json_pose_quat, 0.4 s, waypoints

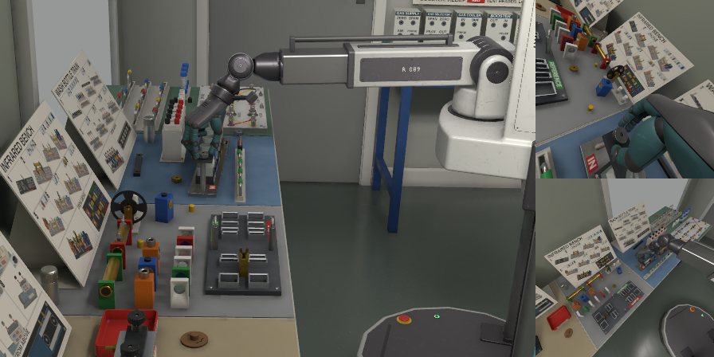R 703 293 117, 0 -1 -100, 68 74 0, 30, tips 15 25 122, 24 70 123, 6 71 123, -9 32 78, -19 32 70. Base. Camera 61 2127 849, 23 -90 -38, -96 -26 3
{"arm": {"position": [0.703, 0.293, 0.117], "rotation": [0.001, 0.363, 0.932, -0.002], "gripper": 0.030, "thumb": [0.015, 0.025, 0.122], "index": [0.024, 0.070, 0.123], "middle": [0.006, 0.071, 0.123], "ring": [-0.009, 0.032, 0.078], "little": [-0.019, 0.032, 0.070]}, "base": [0.000, 0.000, 0.000]}

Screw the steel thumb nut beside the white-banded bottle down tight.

{"arm": {"position": [0.704, 0.294, 0.117], "rotation": [0.001, 0.313, 0.950, 0.006], "middle": [0.007, 0.070, 0.123], "ring": [-0.009, 0.032, 0.077], "little": [-0.018, 0.032, 0.071]}}
